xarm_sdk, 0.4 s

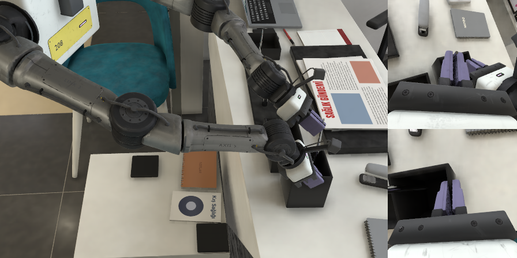R 806 -110 861, 59 23 -78, 36 -93 0, 6. L 782 -17 949, 84 -15 -52, -5 -98 20, 4. Base. Camera 782 -916 1707, -25 70 -67, 94 35 1
right.set_servo_cartesian([806.3, -109.9, 861.0, -180.0, -38.9, 21.2])
right.set_gripper_position(53)
left.set_servo_cartesian([782.2, -17.3, 948.8, 158.9, -56.1, 14.6])
left.set_gripper_position(40)
base.move(0.0, 0.0, 0.0)

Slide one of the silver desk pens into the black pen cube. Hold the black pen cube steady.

right.set_servo_cartesian([806.5, -109.9, 861.0, -179.9, -38.9, 21.1])
right.set_gripper_position(0)
left.set_servo_cartesian([781.5, -17.2, 904.0, 158.9, -56.0, 14.6])
left.set_gripper_position(0)
